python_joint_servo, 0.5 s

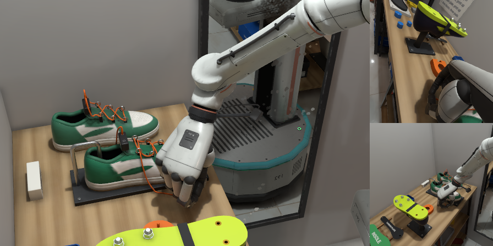R joints 29 24 110 -115 -64 81, 554 -122 16, -1 0 -100, 55 83 -1, 0, tips 23 57 155, 27 73 157, 9 64 90, -14 61 80, -31 60 73. Torso joints 495. Base. Camera 624 727 918, -5 -78 -62, -100 6 0
arm.servo_j([0.509, 0.417, 1.916, -2.016, -1.110, 1.407])
arm.gripper.move(0.000)
arm.move_thumb(0.023, 0.057, 0.155)
arm.move_index(0.027, 0.073, 0.157)
arm.move_middle(0.009, 0.064, 0.090)
arm.move_ring(-0.014, 0.061, 0.080)
arm.move_little(-0.031, 0.060, 0.073)
torso.move(0.495)
base.move(0.000, 0.000, 0.000)

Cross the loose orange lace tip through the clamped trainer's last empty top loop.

arm.servo_j([0.510, 0.426, 1.917, -2.007, -1.099, 1.385])
arm.move_thumb(0.026, 0.064, 0.152)
arm.move_index(0.028, 0.068, 0.154)
arm.move_middle(0.009, 0.064, 0.089)
arm.move_little(-0.031, 0.060, 0.072)
